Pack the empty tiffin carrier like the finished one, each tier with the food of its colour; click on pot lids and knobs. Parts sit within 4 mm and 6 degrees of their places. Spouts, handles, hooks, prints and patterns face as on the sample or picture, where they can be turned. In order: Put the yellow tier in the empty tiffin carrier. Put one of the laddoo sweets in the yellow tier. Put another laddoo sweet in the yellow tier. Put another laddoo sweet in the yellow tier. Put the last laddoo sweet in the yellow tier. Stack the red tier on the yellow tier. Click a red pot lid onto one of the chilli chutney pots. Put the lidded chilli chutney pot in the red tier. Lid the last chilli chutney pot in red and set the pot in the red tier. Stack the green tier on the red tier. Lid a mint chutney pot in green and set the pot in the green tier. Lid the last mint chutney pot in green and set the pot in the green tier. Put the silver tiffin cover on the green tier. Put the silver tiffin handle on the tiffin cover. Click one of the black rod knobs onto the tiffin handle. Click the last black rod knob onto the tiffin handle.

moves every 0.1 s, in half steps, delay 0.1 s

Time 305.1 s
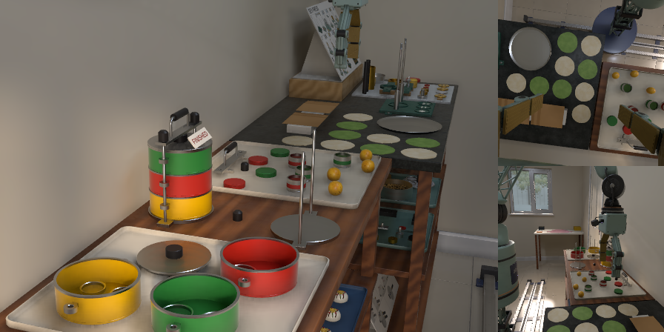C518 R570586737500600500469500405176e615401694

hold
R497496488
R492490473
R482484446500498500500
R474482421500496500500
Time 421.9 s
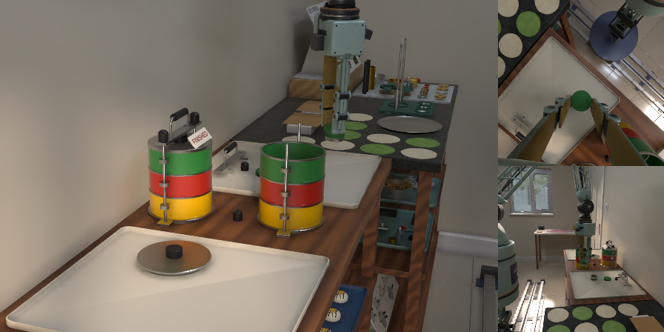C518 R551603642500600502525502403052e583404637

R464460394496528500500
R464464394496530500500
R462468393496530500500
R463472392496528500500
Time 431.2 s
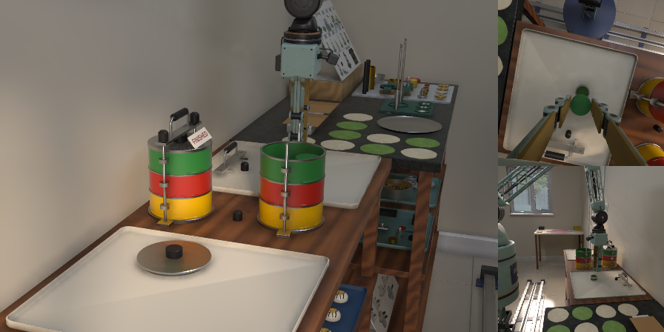C518 R532619655500600500477500403052e567422648

hold
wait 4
R511512496
R523526493
R528540491
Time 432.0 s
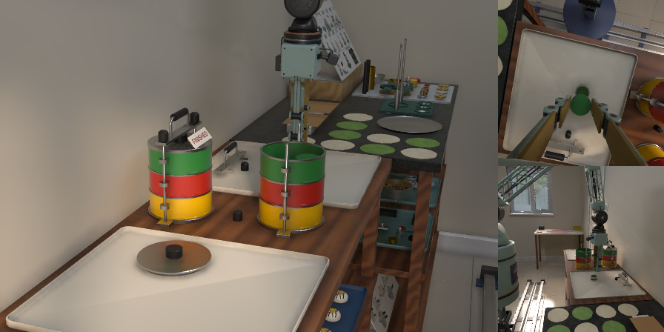C518 R533621654500600500477500403052e565423648

R526544492
R514540493
R505530498
R500522500
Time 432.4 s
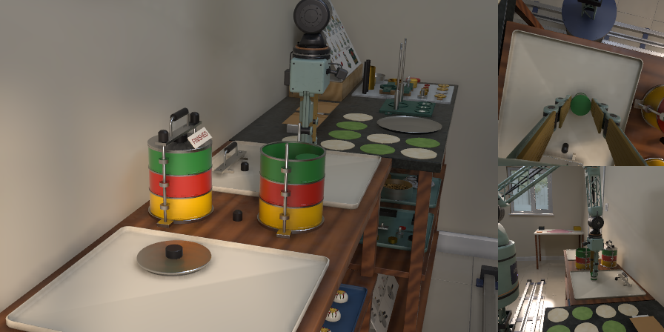C518 R538629653500600500477500403052e561430648

R499520502
R500520500
R500518500
R500516500
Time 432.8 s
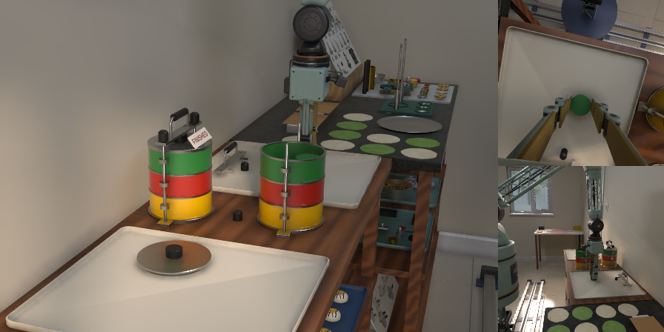C518 R538632653500600500477500403052e559432649

hold
hold
R499496497
R496476494
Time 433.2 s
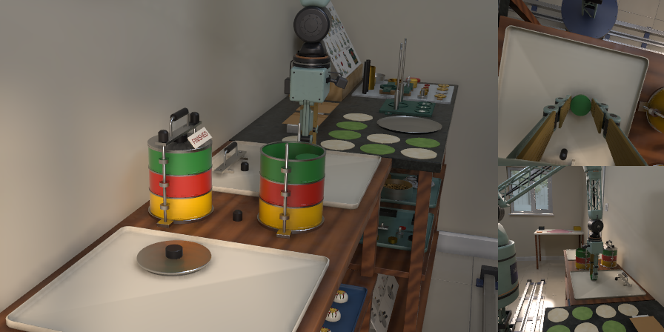C518 R538633653500600500477500403052e559432649

R487450481
R476430465
R465420450
R461418439
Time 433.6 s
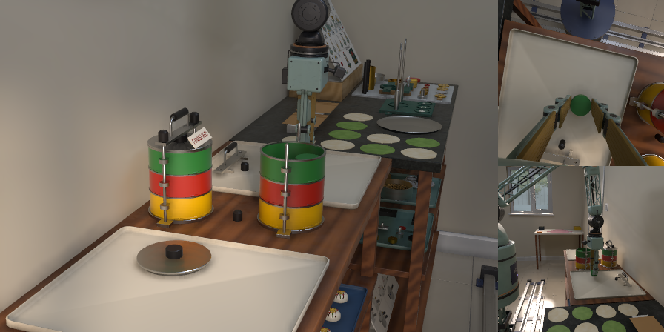C518 R534622648500600500477500403052e566422641

R460420432
R460424428
R462428422497498501500
R462432418
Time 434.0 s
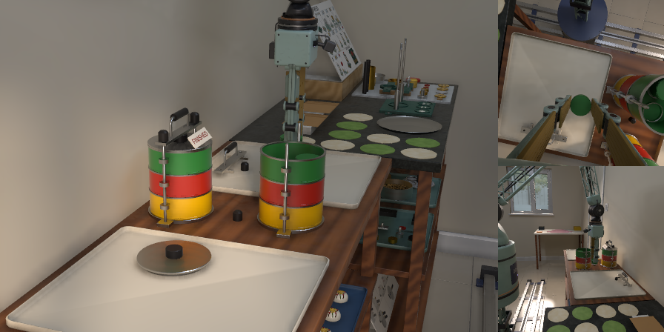C518 R526605634500600501477501403052e574412628

R467438411
R469444407
R476454402
R480464397497498501500
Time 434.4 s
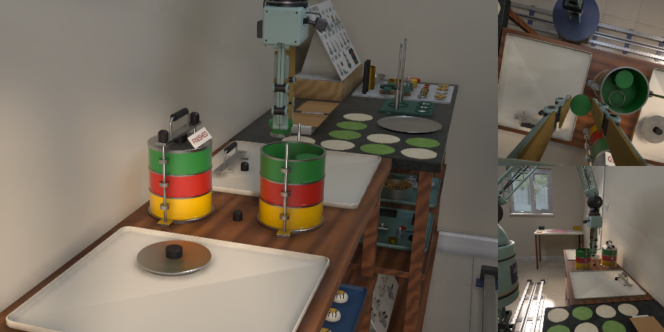C518 R520594617500600501478501402052e579407619

R489480397
R496496404
R501512428
R504518456
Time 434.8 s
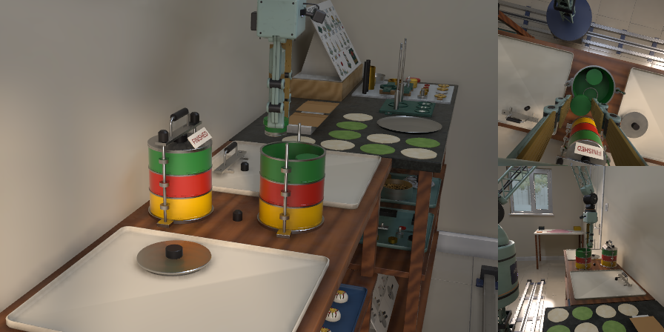C518 R517589594500600502479502402052e581406603

R504514480
hold
hold
hold
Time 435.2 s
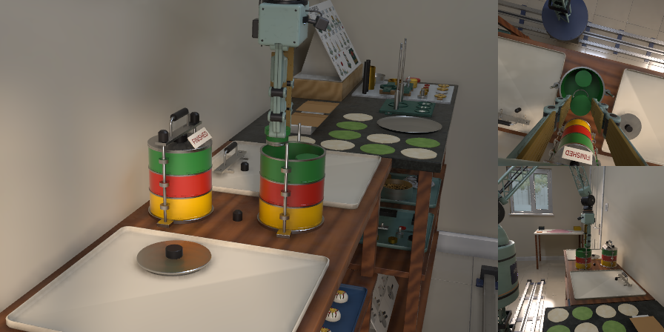C518 R518591590499600500479500402052e581407602

hold
hold
hold
R500518500
R500536500
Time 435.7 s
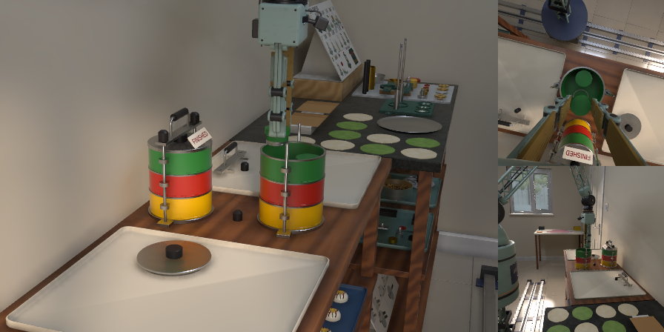C518 R518591590499600500479500402052e580408602

R500550500
R500550500
R500540500500500500500
R500530500
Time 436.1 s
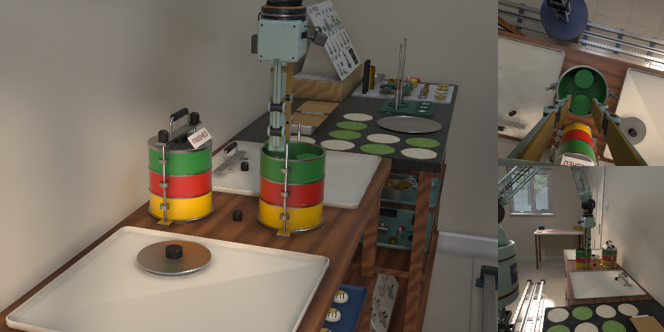C518 R518601590500600500479500402052e573414601

R502520501
R502518501
R500512500
hold
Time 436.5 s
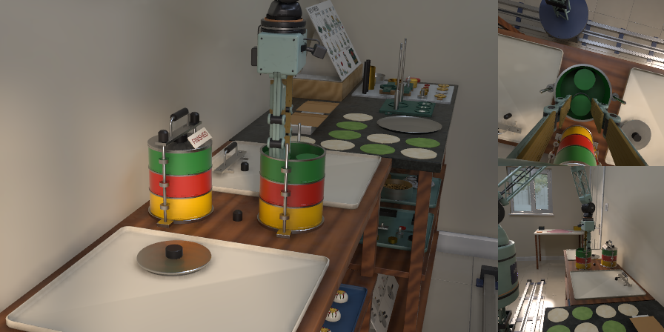C518 R518606590500600500479500402052e571416601

hold
hold
hold
R500500500500500500510
R500500500500500500507
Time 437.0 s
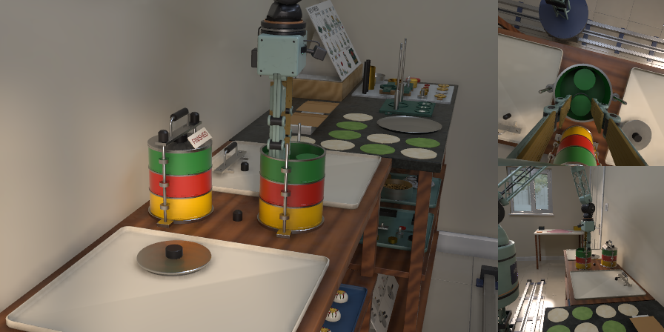C518 R518606590500600500479500402052e571416601

hold
hold
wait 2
R500482500
R500464500
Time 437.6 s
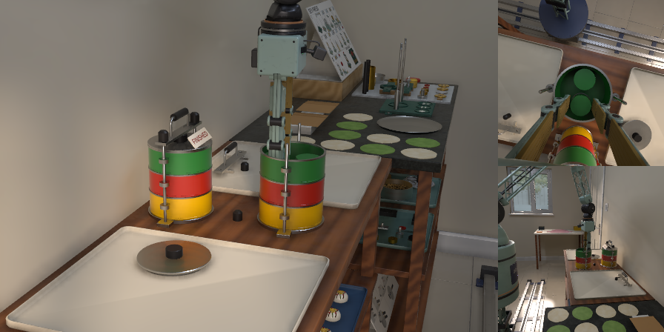C518 R518606590500600500479500402059e572416601

R497452497
R490456489
R470466469
R453476449500498500500
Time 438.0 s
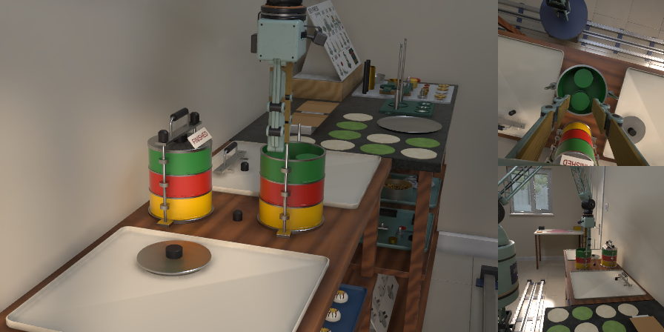C518 R517597589500600500479500402059e576411601

R436496432
R430510425500496500500
R427526424
R428536425497496501489
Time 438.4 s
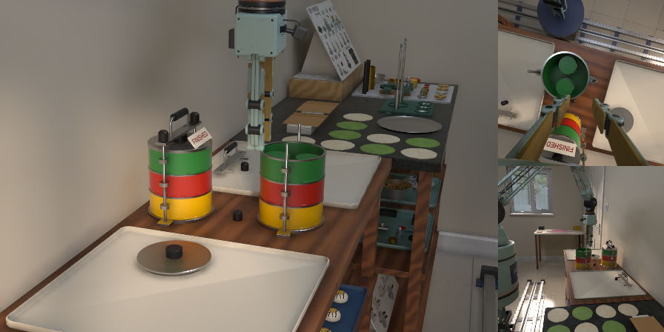C518 R503596575501600501481501402059e571419591

R430544425
R431548428498496504500
R433552429
R435556430
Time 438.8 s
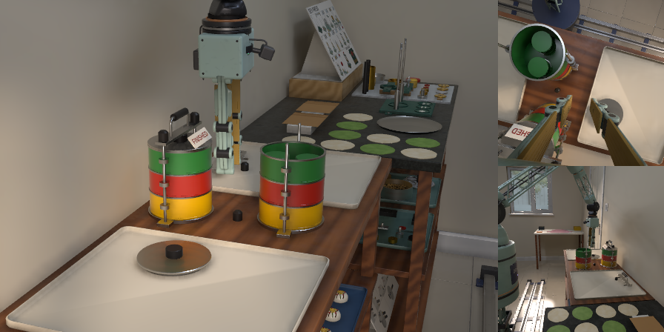C518 R488604560502600501483502401048e561434582

R436562432496498505500
R439564436496496505500
R443562440
R450560445498498505500
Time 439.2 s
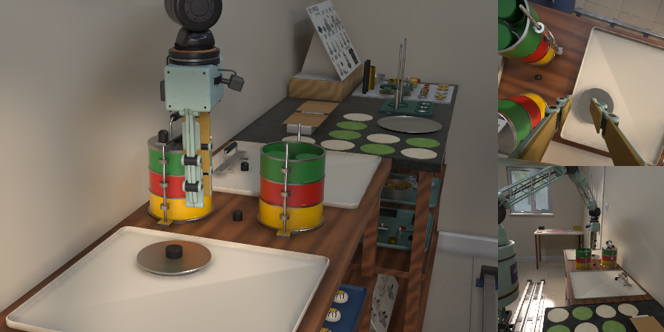C518 R477615547502600501484501401048e554448575

R462550461498498505500
R476536476
R490518489
R497506497
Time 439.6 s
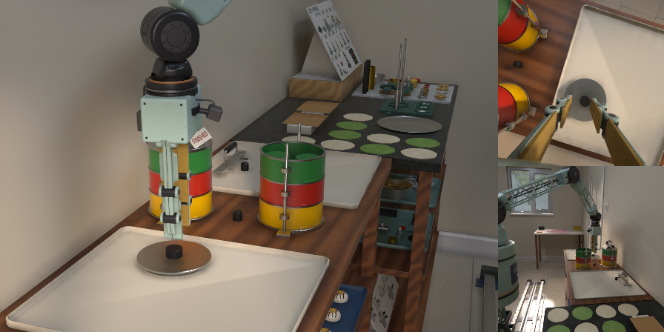C518 R468626538501600501486501401048e549462569

hold
hold
hold
hold
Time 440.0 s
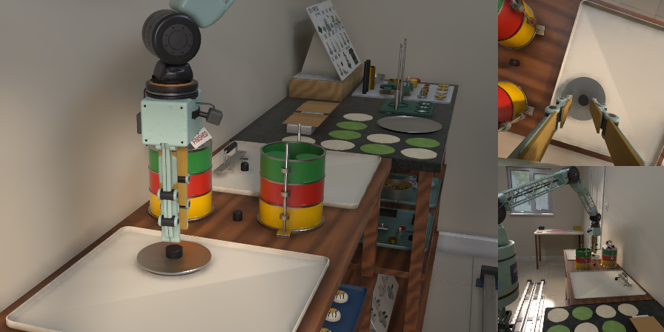C518 R468626538500600500486500401048e549461569

hold
R499508493
R497516488
R497530488
R498536495
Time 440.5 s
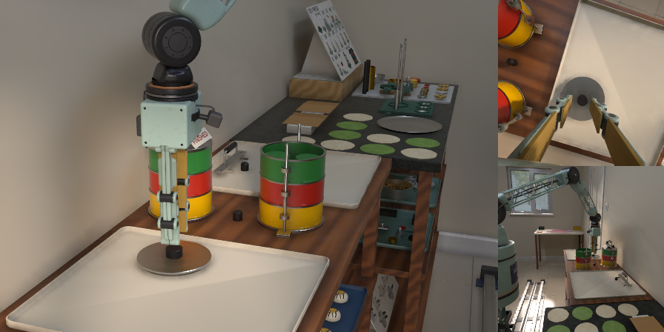C518 R468628537500600500486500401048e548464568

R498534499
R500526500
R502514501
R500504500
